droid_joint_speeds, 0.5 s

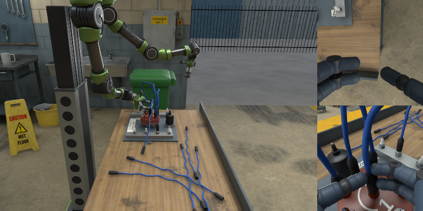R joints -79 9 61 -79 -73 -149, 365 94 136, 71 -60 -36, -65 -76 0, 7, tips 0 -12 128, 12 9 130, -12 15 130. L joints 18 43 55 152 94 59, 638 442 268, -20 -21 -96, 8 97 -23, 26, tips 0 22 129, 12 -21 130, -12 -21 130. Torso joints 813. Base. Camera 425 -1406 750, 0 93 -36, 100 1 1

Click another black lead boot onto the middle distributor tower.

[0.01, 0.04, -0.12, -0.03, 0.03, 0.08, 1.00, 0.000, 0.003, -0.002, 0.000, -0.002, 0.000, 0.000, -0.002, -0.001, 0.00, 0.02, -0.04, 0.00, -0.02, 0.01, 0.79, 0.000, 0.000, 0.000, 0.000, 0.000, 0.000, 0.000, 0.000, 0.000, -0.002, 0.000, 0.000, 0.000]
